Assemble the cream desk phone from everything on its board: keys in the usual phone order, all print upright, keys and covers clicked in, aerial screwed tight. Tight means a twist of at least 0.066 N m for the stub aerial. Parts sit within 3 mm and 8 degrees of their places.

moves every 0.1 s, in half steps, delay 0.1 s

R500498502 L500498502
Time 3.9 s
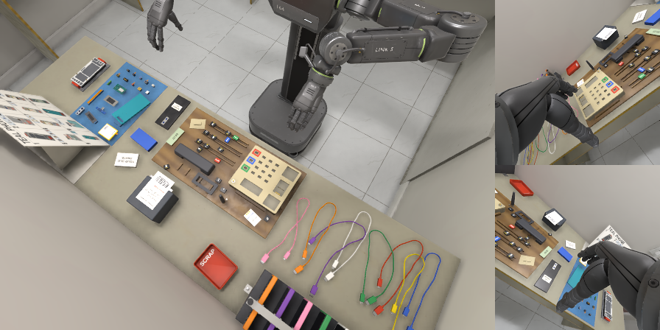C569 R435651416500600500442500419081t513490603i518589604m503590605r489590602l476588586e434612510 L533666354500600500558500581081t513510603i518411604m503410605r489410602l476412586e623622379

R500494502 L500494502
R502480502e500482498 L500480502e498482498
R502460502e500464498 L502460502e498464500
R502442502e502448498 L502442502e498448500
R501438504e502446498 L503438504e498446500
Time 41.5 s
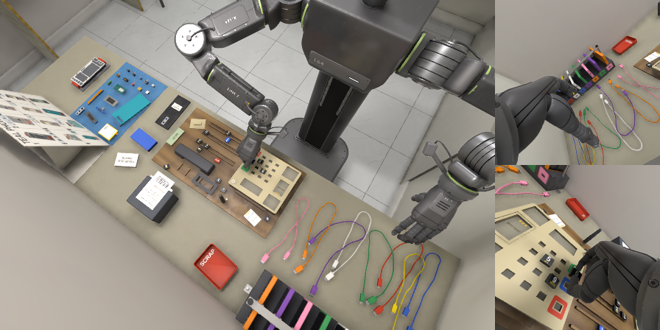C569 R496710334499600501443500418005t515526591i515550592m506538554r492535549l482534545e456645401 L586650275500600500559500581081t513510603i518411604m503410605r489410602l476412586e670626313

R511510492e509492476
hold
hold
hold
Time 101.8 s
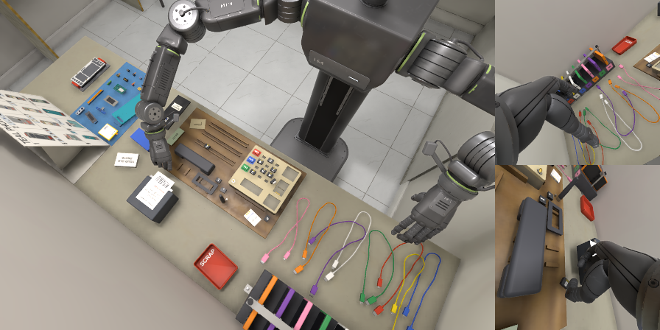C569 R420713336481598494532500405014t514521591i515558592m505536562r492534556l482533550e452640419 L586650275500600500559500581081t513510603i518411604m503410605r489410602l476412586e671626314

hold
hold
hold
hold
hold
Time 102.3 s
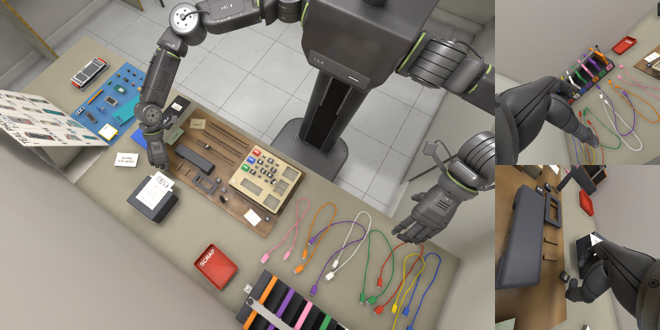C569 R418715336480598494530500405014t514521591i515558592m505536562r492534556l482533550e452641418 L586650275500600500559500581081t513510603i518411604m503410605r489410602l476412586e671626314

R504498499
hold
R504498499
hold
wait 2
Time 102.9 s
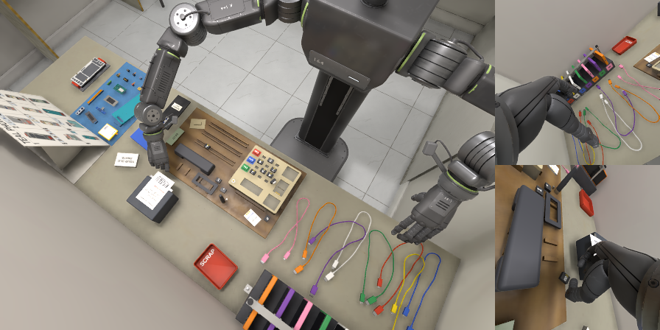C569 R418715335480598494530500405014t514521591i515558592m505536562r492534556l482533550e452641418 L586650275500600500559500581081t513510603i518411604m503410605r489410602l476412586e671626314

R498516500e501510485
R496534499e506520480
R494544499e510528480
R494538499e510528482
R496528501e507524482
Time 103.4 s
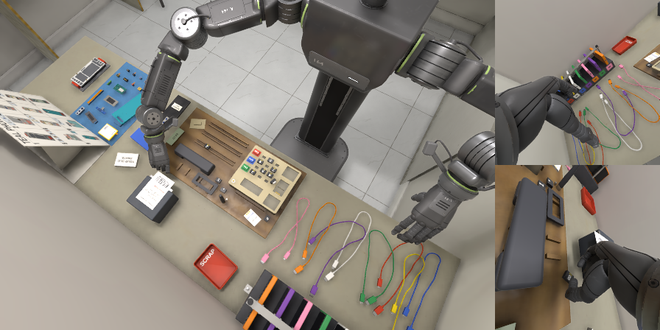C569 R418719335480598494530500405014t514521591i515558592m505536562r492534556l482533550e453644416 L586650275500600500559500581081t513510603i518411604m503410605r489410602l476412586e670626313

R498518502t500503500i500496500e506516489
R498510502t500505500i500494500e505508493
R500504502
Ri500494500
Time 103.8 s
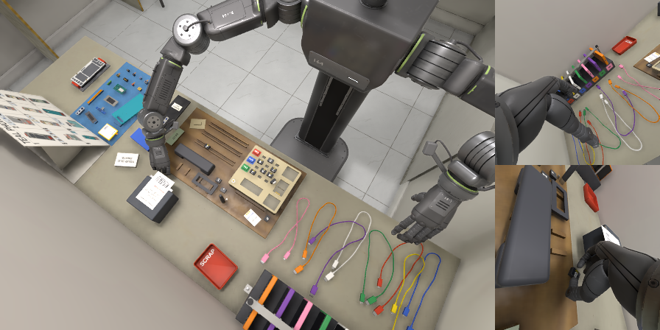C569 R417723335480598494530500405010t514523591i515555592m505536562r492534556l482533550e453647414 L586650275500600500559500581081t513510603i518411604m503410605r489410602l476412586e670626313

Rt500502500i501494500
Ri501494500
Rt500499499i500498498
Rt501502498i501497497m500500498r500500498l500501498
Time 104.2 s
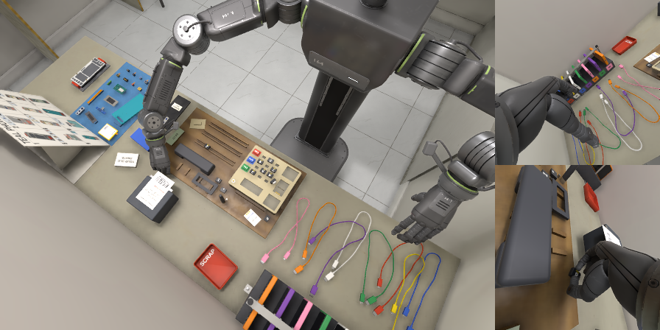C569 R417723335480598494530500405005t514525591i515550593m505536562r492534556l482533550e453647414 L586650275500600500559500581081t513510603i518411604m503410605r489410602l476412586e670626313

R500498502t501503497m500500497l501500498
R500492502t501506498i501496499r500500497l501500498
R502484502t500504499m500500497l501500498
R504470501498496500500i500495498r500500498l500500498
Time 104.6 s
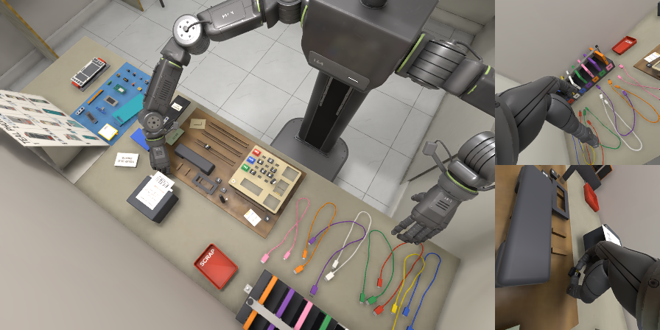C569 R417723335480598494530500405005t515525590i516550592m505536559r492534554l483533548e453647414 L586650275500600500559500581081t513510603i518411604m503410605r489410602l476412586e670626313

R511456502498486500500m500500497r500500498l500500498
R535440503500464500500t500504498r500500498l500500498
R566434503500442500500
R604440501500420500500m500501498r500501498l500501499e494476511
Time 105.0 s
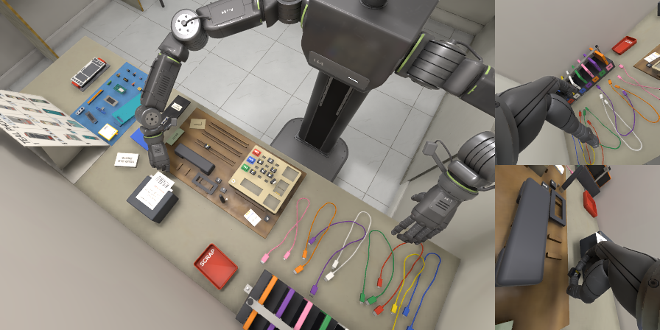C569 R419717335480598492537500407005t515525591i515549592m505536556r492534551l482533546e452644416 L586650275500600500559500581081t513510603i518411604m503410605r489410602l476412586e670626313

R633452501500406500500e496482503
R651468500500398498500e500492488
R659482500502396498500e505498473
R662492502502394498500r499501499l500501499e507504456
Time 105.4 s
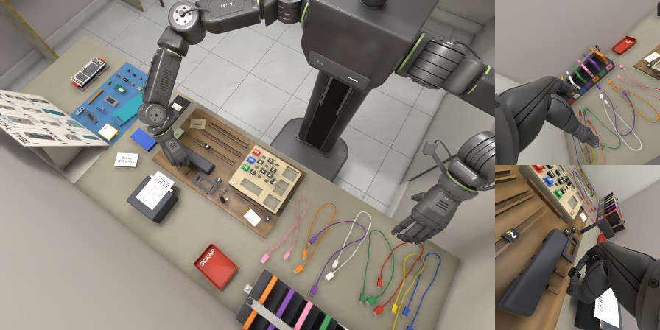C569 R438709334485598484576500435006t515525591i515549592m505537554r492535549l482534545e452640418 L586650275500600500559500581081t513510603i518411604m503410605r489410602l476412586e670626313

R664496501502394498500e511504443
R664500501500394498500e515506432
R663498499500394498500e520504420
R663498499500392498500e529506404
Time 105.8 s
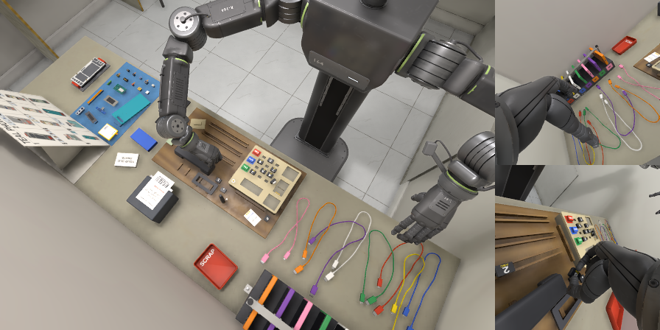C569 R465708333497598479599501489006t515525591i515549592m505537554r491535549l482535544e453640411 L586650275500600500559500581081t513510603i518411604m503410605r489410602l476412586e670626313

R663500499502394500500e539488390
R657500498502398500500e550472377
R647500498502404500500e562460373
R620504500502420500500e562462393
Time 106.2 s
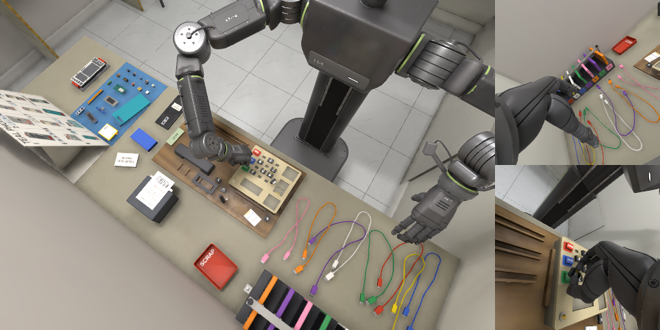C569 R492708332510598481588500548006t515525591i515549592m505537554r491535548l482535544e458639394 L586650275500600500559500581081t513510603i518411604m503410605r489410602l476412586e670626313

R592510502500438500500e556474415
R558516502500458498500e542490444
R531520504500474498500e529502463
R513516503e516508480
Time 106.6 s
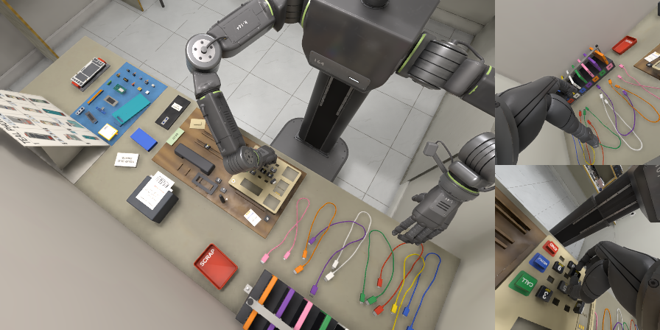C569 R510709331516598487562500579006t515525591i515549592m505537554r491535548l482535544e467634379 L586650275500600500559500581081t513510603i518411604m503410605r489410602l476412586e670626313

hold
hold
hold
hold
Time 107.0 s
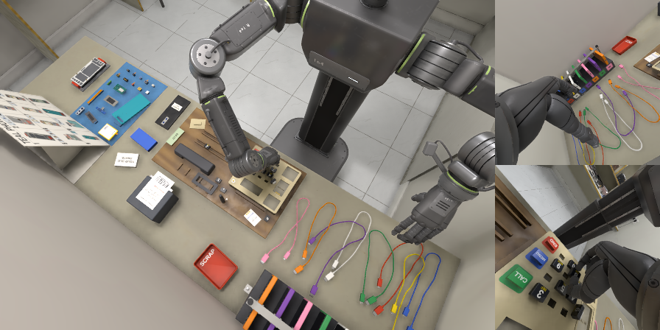C569 R511712332517598488557500582006t515525591i515549592m505537554r491535548l482535544e469634377 L586650275500600500559500581081t513510603i518411604m503410605r489410602l476412586e670626313

hold
hold
R497500505
hold
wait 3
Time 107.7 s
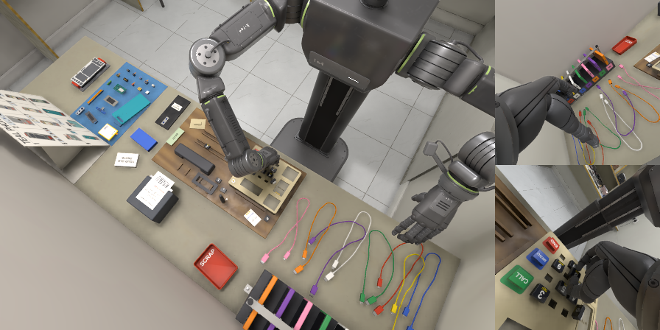C569 R511712332517598488558500582006t515525591i515549592m505537554r491535548l482535544e468634377 L586650275500600500559500581081t513510603i518411604m503410605r489410602l476412586e670626313

R498508502
R498514502500498502500
R500518502
R501516504
R501512504
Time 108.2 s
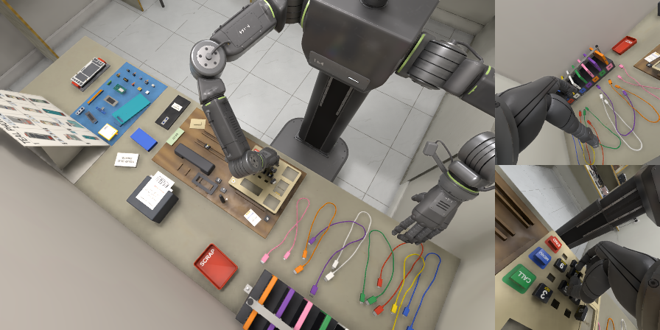C569 R511713332517598488557500582006t515525591i515549592m505537554r491535548l482535544e469636376 L586650275500600500559500581081t513510603i518411604m503410605r489410602l476412586e670626313

Rt500503498i501497498
R498502502t500501500i500499500
Rt500499500i500501500
Rt500498500
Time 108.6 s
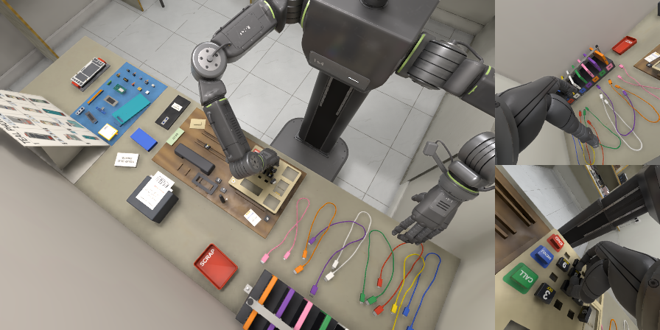C569 R511715332517598489557500582006t515525591i515549592m505537554r491535548l482535544e469637376 L586650275500600500559500581081t513510603i518411604m503410605r489410602l476412586e670626313

Rt500497500i500502500
Rt500497500i500503500
Rt500495500i499505500
Rt500494501i499505500
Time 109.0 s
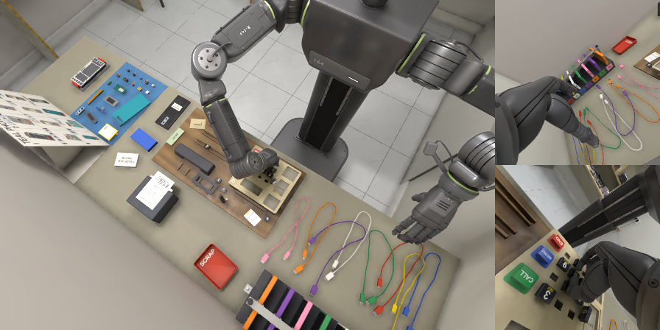C569 R511715332517598489557500582008t515524590i515551592m505537554r491535548l482535544e469637376 L586650275500600500559500581081t513510603i518411604m503410605r489410602l476412586e670626313

Ri499506501
Rt500493501
Rt500493502i499506502
R500494502t500492502i499507502
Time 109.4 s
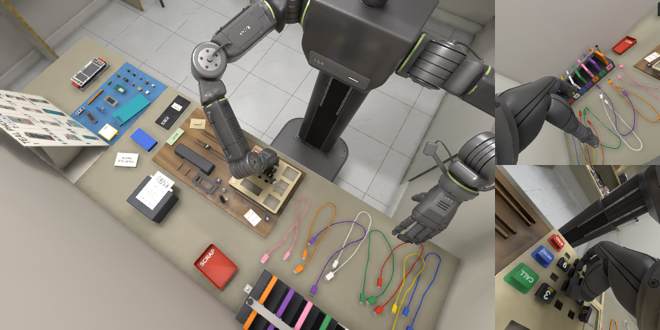C569 R511715332517598488557500582009t515523589i515552590m505537554r491535548l482535544e469637376 L586650275500600500559500581081t513510603i518411604m503410605r489410602l476412586e670626313

R500486502500502500500t499490502i498512502m500500502r500500502l500500501
R498474502500508500500t499489502i498513502m500499505r500500503l500499503
R498462502500518502500t499492502i497513502m500500505r500500503
R494458499503540504500t500503500i499502500m500500505r500500503l501498504e479468525
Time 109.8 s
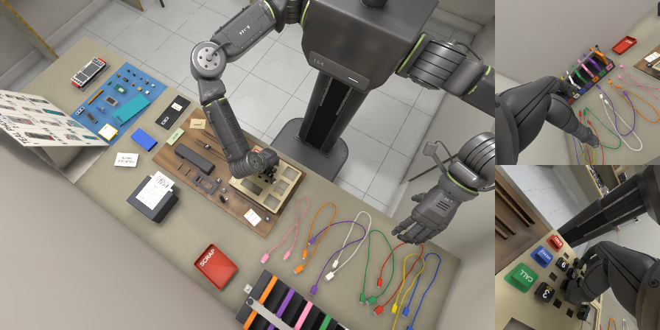C569 R511714332517598488558500582021t514515591i514560592m505537556r491535550l482534545e469636377 L586650275500600500559500581081t513510603i518411604m503410605r489410602l476412586e670626313

R487454497505564505500t501507499i501495499e470464535
R473454489509588506500m500500502r500500502e466460546
R464458485511602506500t500504499m500500501l500500501e464464552
R455462479513610505500i500498500m500500501l500500501e461480561
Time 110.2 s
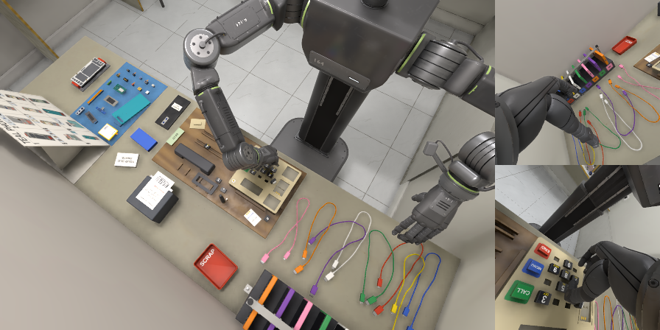C569 R509707331509599487580500560017t514519591i514560592m505537561r491535553l482533549e464630382 L586650275500600500559500581081t513510603i518411604m503410605r489410602l476412586e670626313

R448470476515612503500r500499501
R443476473515614501500
R441482471514614499500
R441486471513614495500r500499501
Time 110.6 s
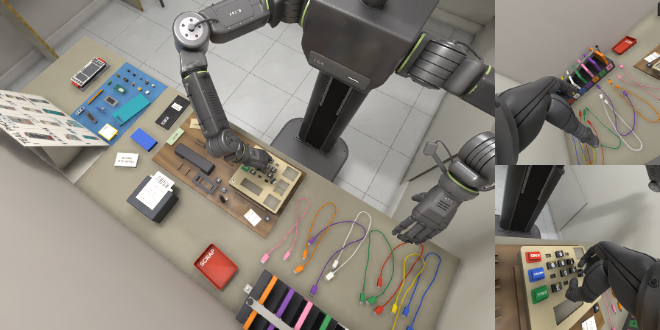C569 R500701327500600493600500500014t514521590i514558592m505537562r491534555l482532550e459626392 L586650275500600500559500581081t513510603i518411604m503410605r489410602l476412586e670626313

R439488472513614493500
R437492472513614491500e488478533
R437494472512614489500e493474526
R435498472510614488500e496476519
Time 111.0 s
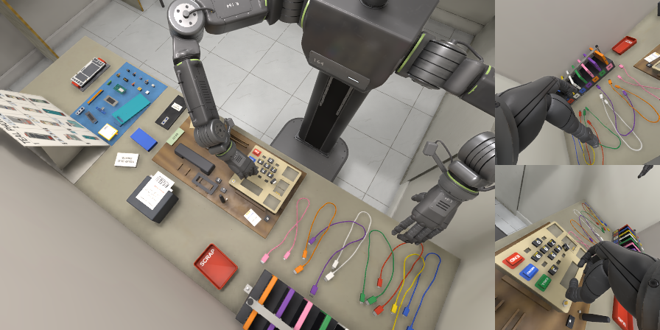C569 R490699322500600501579500439014t514521590i514558592m505537562r491533556l482532550e456622398 L586650275500600500559500581081t513510603i518411604m503410605r489410602l476412586e670626313

R438498474505612487500e500470510
R440500476503608487500e507462496
R447502478502602487500e511466485
R451510479499598486500e500506498
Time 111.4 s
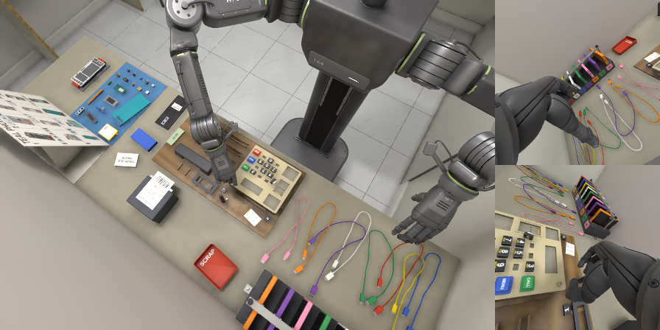C569 R480699317510599503526501403014t514521590i514558592m505537562r491533556l482532550e456618401 L586650275500600500559500581081t513510603i518411604m503410605r489410602l476412586e670626313

R451516479497600486500e488550513
R453524481496594489500e485576515
R463532487494582493500e490574510
R476546493495558497500e497564496
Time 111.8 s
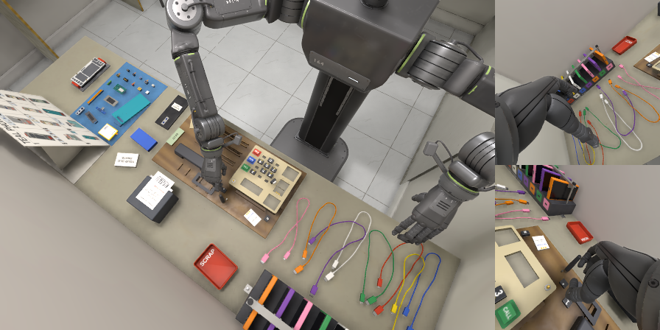C569 R472702314518598496471502404014t514521590i514558592m505537562r491533556l482532550e455622402 L586650275500600500559500581081t513510603i518411604m503410605r489410602l476412586e670626313

R489562498e504558489
R498562500498514500500
R500552502
R501534504
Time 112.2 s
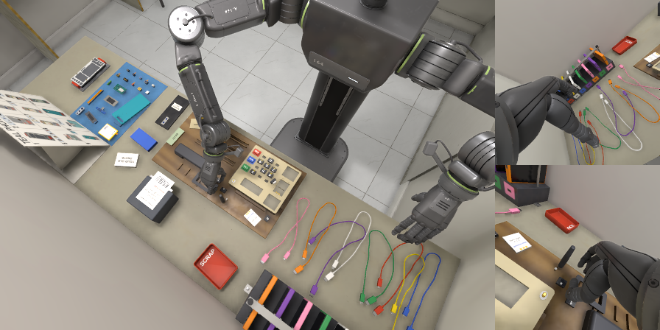C569 R469709312518598490449501414014t514521590i514558592m505537562r491533556l482532550e455632401 L586650275500600500559500581081t513510603i518411604m503410605r489410602l476412586e670626313

hold
hold
R500502502
R500500502
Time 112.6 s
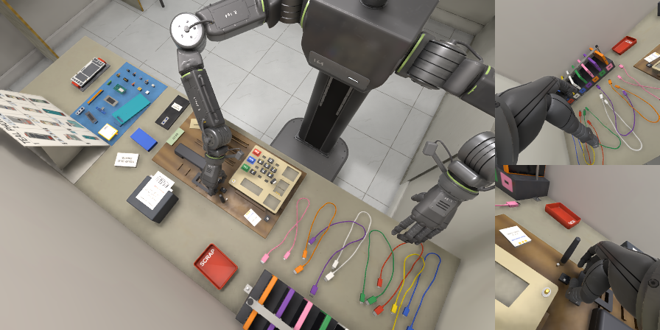C569 R469715313518598489448500415014t514521590i514558592m505537562r491533556l482532550e455635401 L586650275500600500559500581081t513510603i518411604m503410605r489410602l476412586e670626313

hold
hold
R500502502
R504518501
R508534498500502500500
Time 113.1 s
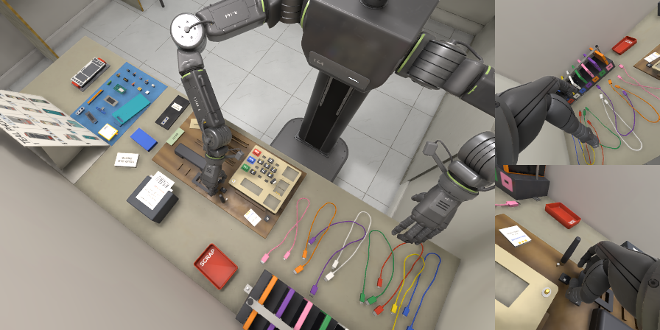C569 R469715312518598489448500415014t514521590i514558592m505537562r491533556l482532550e455635401 L586650275500600500559500581081t513510603i518411604m503410605r489410602l476412586e670626313

R508540498
R506538499
R504528499
R504520501t500502500i500497500
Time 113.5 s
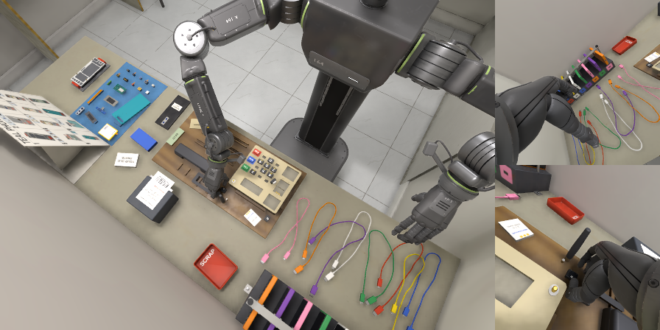C569 R470722312518598489447501415014t514521590i514558592m505537562r491533556l482532550e456639399 L586650275500600500559500581081t513510603i518411604m503410605r489410602l476412586e670626313

Rt501505500i501495500
Ri501495500
R500500502i500495500
Ri500495500
